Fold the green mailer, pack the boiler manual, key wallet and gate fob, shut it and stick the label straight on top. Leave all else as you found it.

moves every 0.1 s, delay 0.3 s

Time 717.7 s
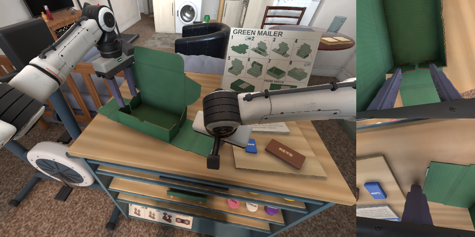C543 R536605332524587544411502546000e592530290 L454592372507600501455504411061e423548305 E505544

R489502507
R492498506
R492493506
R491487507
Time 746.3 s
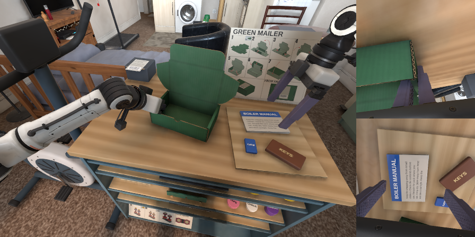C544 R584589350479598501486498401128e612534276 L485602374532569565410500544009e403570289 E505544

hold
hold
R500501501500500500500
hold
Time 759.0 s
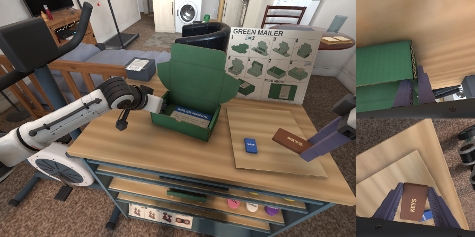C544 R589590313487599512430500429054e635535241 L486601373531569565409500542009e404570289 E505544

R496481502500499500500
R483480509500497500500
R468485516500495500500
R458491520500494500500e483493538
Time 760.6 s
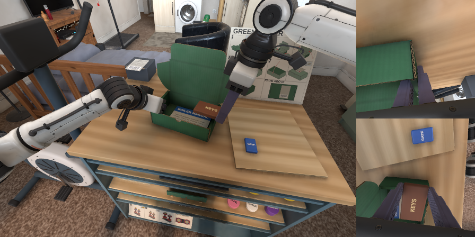C544 R532582341485599507454499411054e600529285 L486601373531569565409500542009e404570289 E505544

R467521526
R481533519502499501500
R495540512e494518502
R502535507e501515501
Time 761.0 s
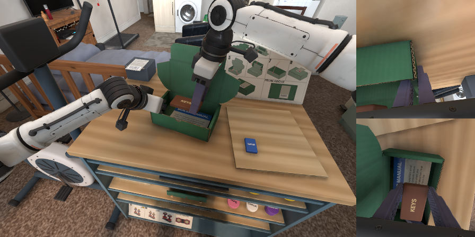C544 R513587354485599506457499410054e573530295 L486601373531569565409500542009e404570289 E505544

R502524503500500500514e500511500
R502513502
hold
hold
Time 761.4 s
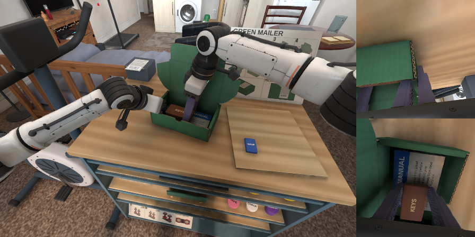C544 R511601358484598507458500409054e570536296 L486601373531569565409500542009e403570289 E505544

hold
hold
R500500500
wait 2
R500490500
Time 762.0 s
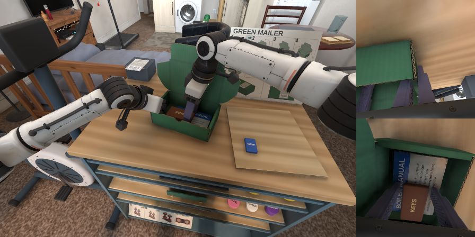C544 R512603358484599507458500409068e570538296 L486601373531569565409500542009e404570289 E505544

R500479500
R500466498
R503460494500501500500
R515465486500504500500
R529477477499507500496e542486489
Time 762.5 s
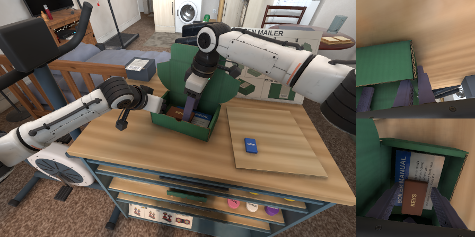C544 R512594357484599507458500409068e570533296 L486601373531569565409500542009e404570289 E505544

R538488472499509500500
R541495470499510500500
R542500471499513500500
R540502473499518500500
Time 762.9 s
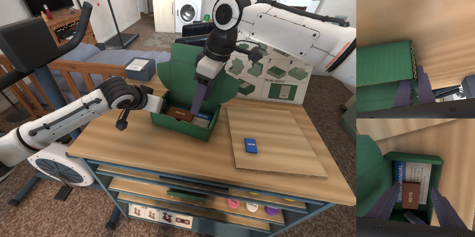C544 R523582349485598509449500414068e586528291 L486601373531569565409500542009e403570289 E505544

R532504479499522500500
R524506485498524500500
R520508489498525500500e516499488
R518508491499525500497e513497489
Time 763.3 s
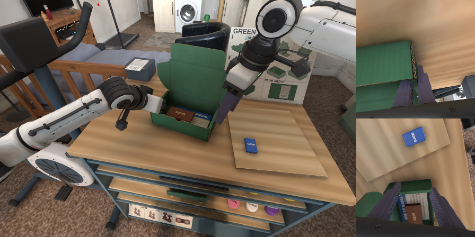C544 R538582338487598513432501427064e602528284 L486601373531569565409500543009e403570289 E505544

R518507491499524500500
R517506491499524500500
R517506491500525499500
R518507490500525499500
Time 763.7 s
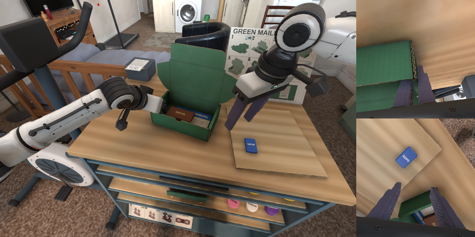C544 R548585332493598516408500462064e612528276 L486601373531569565409500542009e404570289 E505544

R517507491500524500500
R516506492499522500500
R512505493499518500500
R508503495500513500500
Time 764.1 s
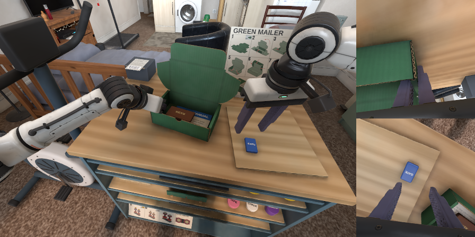C544 R555588328500598518400500499061e616529272 L486601373531569565409500542009e403570289 E505544

R505502498500506500500
hold
hold
hold
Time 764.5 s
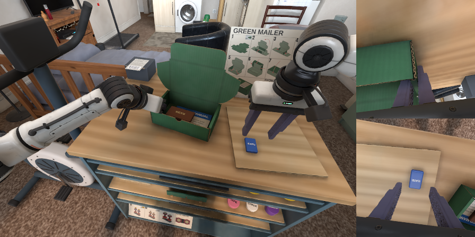C544 R559589326503598517402500519061e618530271 L486601373531569565409500542009e403570289 E505544

R499508500
R499516501
R499523501e501506500
R499527501
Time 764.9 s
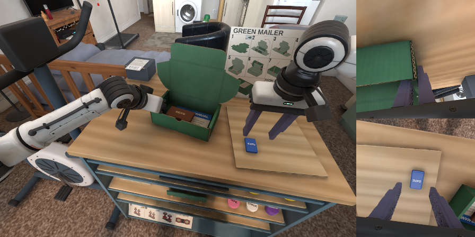C544 R559590326503599517402500519061e618530271 L486601373531569565409500542009e404570289 E505544

R499524501
R499517500
R500508500
hold
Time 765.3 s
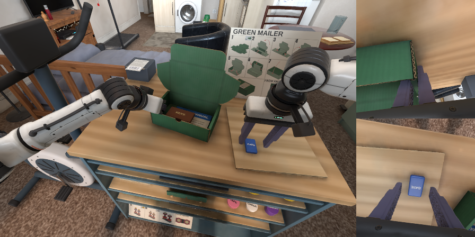C544 R559602326503599517402500519061e618535271 L486602373531569565409500542009e403570289 E505544

hold
R500500500500501500460
R500500500500501500460
R500500500500500500460
R500500500500500500465
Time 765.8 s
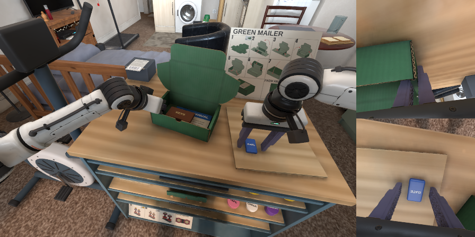C544 R559604326503599517402500519061e618535271 L486602373531569565409500542009e403570289 E505544

hold
hold
R500498501
R500489501
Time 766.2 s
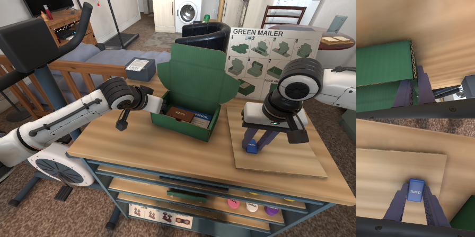C544 R559604326503598517402500520033e618535271 L486602373531569565409500542009e403570289 E505544

R499478500
R500471500
R500472500
R500483501
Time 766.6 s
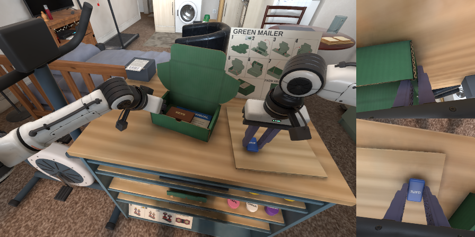C544 R559600326503598517402500520033e618535271 L486602373531569565409500542009e403570289 E505544

R500495501
hold
hold
R500491500
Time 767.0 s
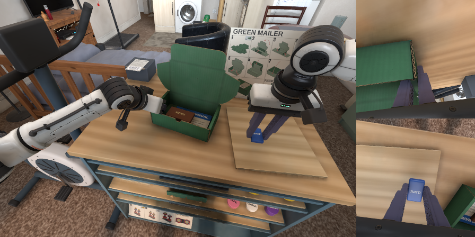C544 R559591326503598517402500520033e617531271 L486602373531569565409500542009e404570289 E505544

R499481501500498500500
R494480504500491500500e495488503
R488484507499483500500
R485491509500478500500
R483497509500476500500
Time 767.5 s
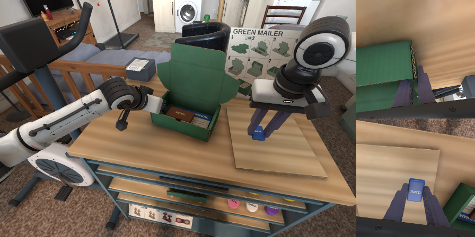C544 R558585327503598517401500517033e617527272 L486601373531569565409500542009e403571289 E505544

R483500509500476500500
R483500510501476500500
R483500509501476501500
R483499509500476500500
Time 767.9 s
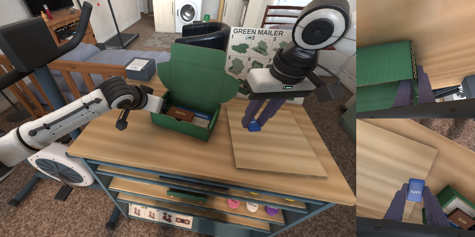C544 R552582330497599516402500483033e612527275 L486601373531569565409500542009e403570289 E505544

R483499510500476500500
R483500510501475500500e487499510
R482501510501475500500e486499510
R480500513500476500500e481500513
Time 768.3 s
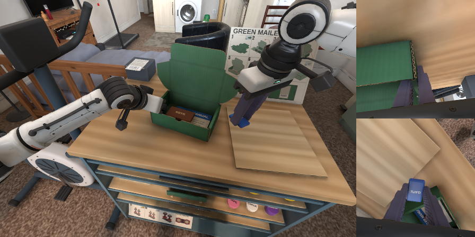C544 R545581334492599515412500452033e609528278 L486601373531569565409500542009e403570289 E505544

R472502520500479500500
R465505527501482501500
R466514529501486500500
R473524526501489500500
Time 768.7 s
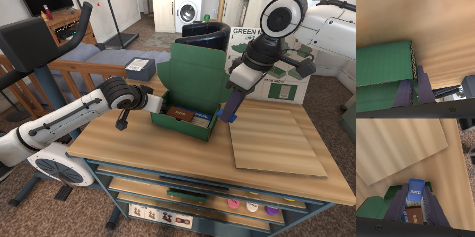C544 R537582339487599510437500423033e602528284 L486601373531569565409500542009e403570289 E505544

R486535517501494500500
R497540509
R502534505e502513500
R502523503500500500514
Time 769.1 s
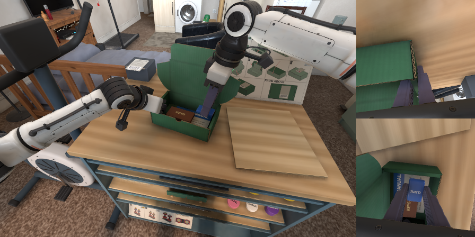C544 R522589351484599506457499409033e584533293 L486601373531569565409500542009e404570289 E505544

R501511502500500500500
hold
hold
hold
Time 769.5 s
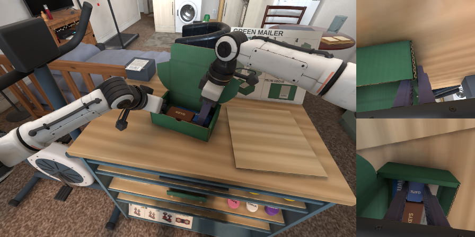C544 R522602353484599507458499409033e583538293 L486601373531569565409500542009e403570289 E505544

hold
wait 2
R500491500
R499481499501500499511
R497470497505501496500
